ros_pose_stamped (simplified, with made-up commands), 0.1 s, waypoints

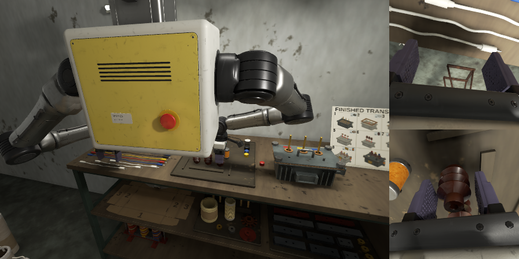R 412 -124 57, 0 0 -100, -100 4 0, 56. L 311 440 60, 0 0 -100, 0 -100 0, 94. Base. Camera -451 -207 573, 90 22 -38, 22 -97 -4
right_pose: {position: {x: 0.4117, y: -0.1245, z: 0.0572}, orientation: {x: 0.693, y: -0.721, z: 0.002, w: 0.000}}
right_gripper: {position: 0.0559}
left_pose: {position: {x: 0.3107, y: 0.4405, z: 0.0605}, orientation: {x: -1.000, y: 0.000, z: 0.000, w: 0.000}}
left_gripper: {position: 0.0940}
base: {forward: 0.0000, left: 0.0000, turn_left: 0.000}

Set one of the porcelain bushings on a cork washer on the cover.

right_pose: {position: {x: 0.4117, y: -0.1245, z: 0.0553}, orientation: {x: 0.693, y: -0.721, z: 0.002, w: 0.000}}
right_gripper: {position: 0.0159}
left_pose: {position: {x: 0.3109, y: 0.4405, z: 0.0606}, orientation: {x: -1.000, y: 0.000, z: 0.000, w: 0.000}}
